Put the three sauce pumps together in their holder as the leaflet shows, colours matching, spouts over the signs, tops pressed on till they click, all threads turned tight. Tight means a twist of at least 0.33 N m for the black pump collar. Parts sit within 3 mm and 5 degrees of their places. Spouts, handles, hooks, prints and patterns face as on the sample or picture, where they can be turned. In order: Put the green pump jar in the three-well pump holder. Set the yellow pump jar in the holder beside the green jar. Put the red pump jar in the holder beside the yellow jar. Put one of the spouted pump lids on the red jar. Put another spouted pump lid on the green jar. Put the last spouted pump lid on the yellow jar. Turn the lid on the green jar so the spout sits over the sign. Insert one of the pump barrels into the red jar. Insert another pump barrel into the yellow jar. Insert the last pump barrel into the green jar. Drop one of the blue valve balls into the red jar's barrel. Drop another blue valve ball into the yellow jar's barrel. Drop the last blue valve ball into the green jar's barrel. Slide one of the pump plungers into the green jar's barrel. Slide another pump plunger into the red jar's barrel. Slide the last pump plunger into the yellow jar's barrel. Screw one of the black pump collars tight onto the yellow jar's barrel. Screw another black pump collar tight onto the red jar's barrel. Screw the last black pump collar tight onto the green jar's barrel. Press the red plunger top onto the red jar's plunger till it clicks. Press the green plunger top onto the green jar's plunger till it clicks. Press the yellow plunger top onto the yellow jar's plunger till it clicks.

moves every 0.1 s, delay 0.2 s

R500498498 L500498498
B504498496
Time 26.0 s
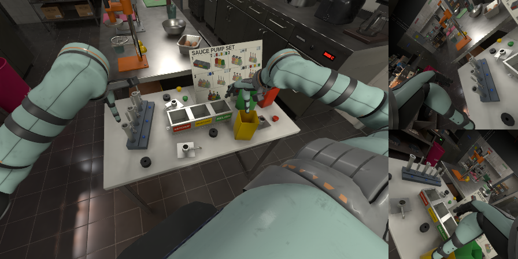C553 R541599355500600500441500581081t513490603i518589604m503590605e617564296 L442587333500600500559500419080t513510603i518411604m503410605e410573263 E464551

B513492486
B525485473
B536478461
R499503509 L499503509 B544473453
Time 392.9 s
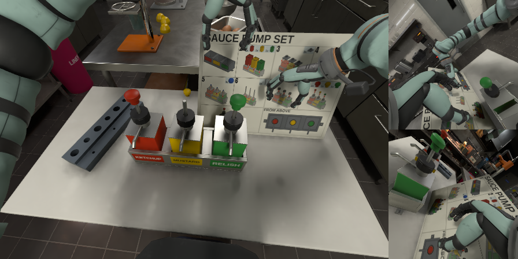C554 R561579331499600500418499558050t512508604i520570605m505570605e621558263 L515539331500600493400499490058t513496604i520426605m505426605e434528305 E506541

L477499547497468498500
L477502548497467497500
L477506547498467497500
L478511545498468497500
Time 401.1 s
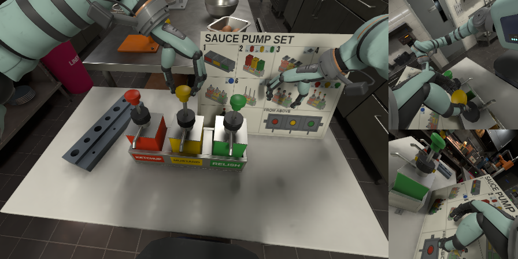C554 R561580331499600500418500558050t512508604i520570605m505570605e621558263 L495555314497597474400500510025t513482605i520443605m505445606e412538300 E506541

L499503500504500498500
L499505500
L499506499
L500505499
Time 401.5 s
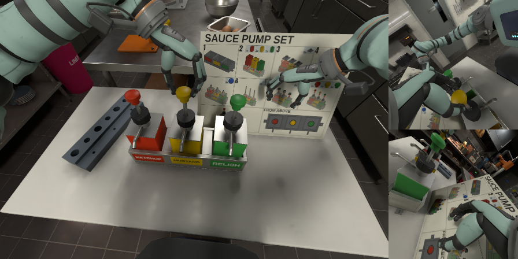C554 R561580331499600500418499558050t512508604i520570605m505570605e621558263 L495556315499597477400501510025t512482605i520443605m505445606e411539300 E506541

L500504499
hold
hold
hold
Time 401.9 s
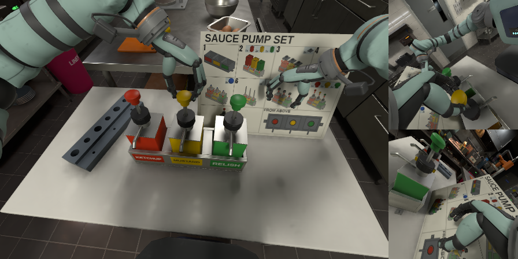C554 R561580331499600500418500558050t512508604i520570605m505570605e621558263 L495559315499597477400501510025t512482605i520443605m505445606e411541300 E506541

L499501499t502475492i498512496m500513494
L499503499t503469488i498515495m500516492
L499505498t503468488m500517492
L499507498t503467488i498516495
L499510499
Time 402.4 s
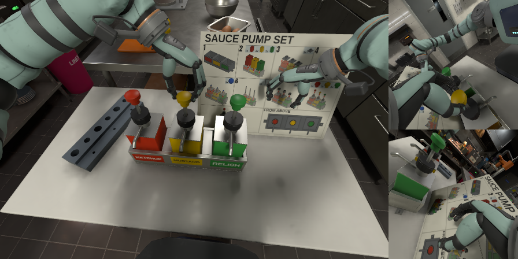C554 R561580331499600500418499558050t512508604i520570605m505570605e621558263 L495559315499597477400501509025t513482604i520443605m505445605e411541300 E506541

L499511500
L499512500
L499513500
hold
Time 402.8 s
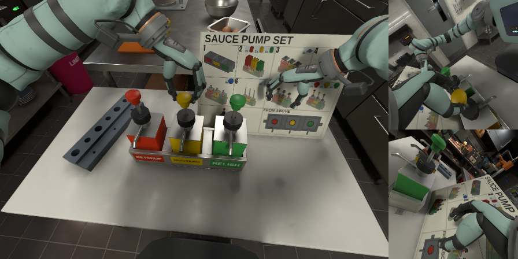C554 R561580332499600500418499558050t512508604i520570605m505570605e621558264 L495560315499597478400501509024t514482604i521444605m507446605e411542301 E506541

hold
L499505499t502474492i497512497m498512496
L499499499t500491498i499504499m499504499
L498498499t500501500i500499500m501500500
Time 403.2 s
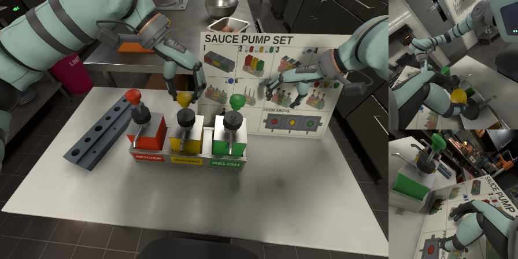C554 R561580332499600500418499558050t512508604i520570605m505570605e621559264 L495560316499597477400501509024t514482604i521444605m507446604e411543301 E506541

L498498499t500501500m501499500
L499494498t500501500i500498500m501498500
L499488498501500500500t500501500i500498500
L499480500503500500500t500504500i500494500m500493500
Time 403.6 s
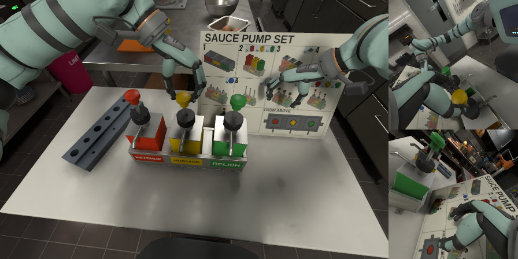C554 R561580331499600500418500558050t512508604i520570605m505570605e621558263 L495559315499597477400501510029t514485605i521442605m507444605e410542300 E506541

L499473503505500500500t500508500i500489500m499487500
L499467507509500499500t499512500i499485500m499483500
L498464509512500499500t499509500i499489500m499488500
L498467508511500500500
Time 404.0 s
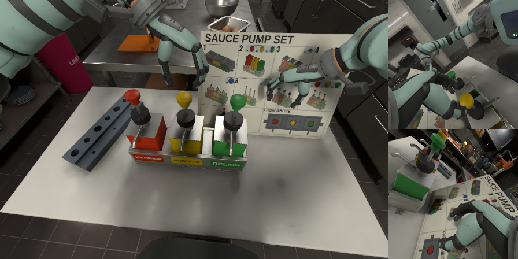C554 R561580331499600500418500558050t512508604i520570605m505570605e621558263 L495550316499599483400501510042t513489605i521434605m507435605e412537300 E506541

L498473507509500500500m499498500
L498480506506500500500
L499486504503500500500
L499491502t500499500
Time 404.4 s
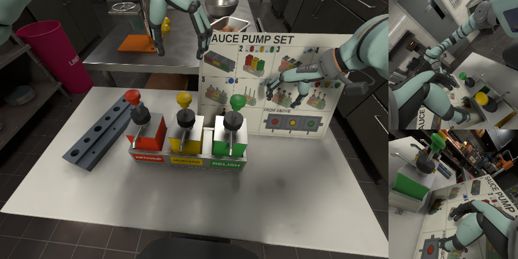C554 R561580331499600500418499558050t512508604i520570605m505570605e621558263 L494537321500600498400500510058t512497605i520426605m506426605e414528299 E506541

L499494500
hold
hold
hold
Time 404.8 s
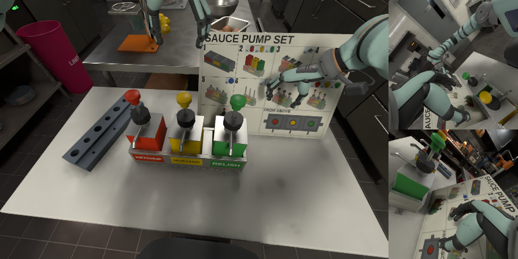C554 R561580331499600500418500558050t512508604i520570605m505570605e621558263 L494534322499600500400499510058t512496605i520426605m505426605e415526299 E506541

hold
hold
L500500499
hold
L500499499
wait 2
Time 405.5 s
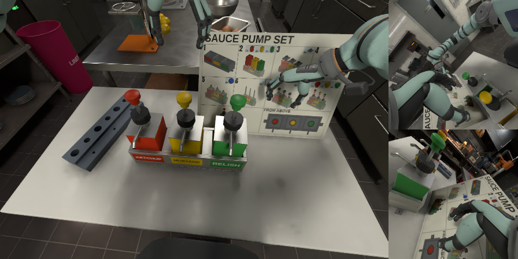C554 R561580331499600500418500558050t512508604i520570605m505570605e621558263 L494534322499600500400499510058t512496605i520426605m505426605e415526299 E506541

hold
hold
hold
hold
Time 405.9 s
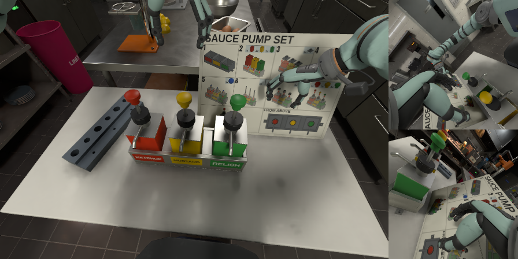C554 R561580331499600500418500558050t512508604i520570605m505570605e621558263 L495534322499600500400499510058t512496605i520426605m505426605e415526299 E506541

hold
hold
hold
hold
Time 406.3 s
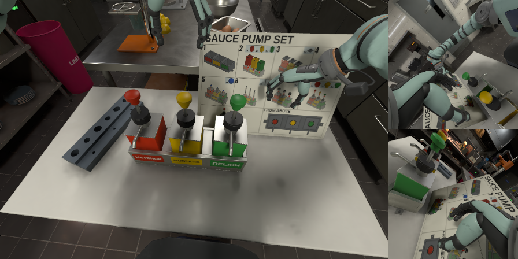C554 R561580331499600500418500558050t512508604i520570605m505570605e621558263 L495534322499600500400499510058t512496605i520426605m505426605e415526299 E506541

done
